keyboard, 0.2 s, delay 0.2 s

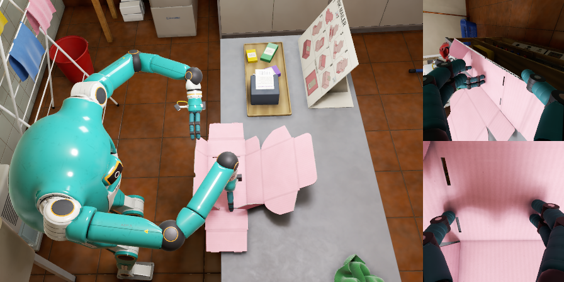R -29 1368 651, 0 100 1, -3 -1 100, 111, tips 0 -66 145, 12 62 147, -12 62 147. L -155 1302 875, 1 58 -82, 0 82 58, 81, tips 0 50 145, 12 -48 147, -12 -48 146. Base. Camera 1386, -6 84 54, 100 7 0

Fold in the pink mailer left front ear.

R> x3 thumb 0 1 0 L> f1 x1
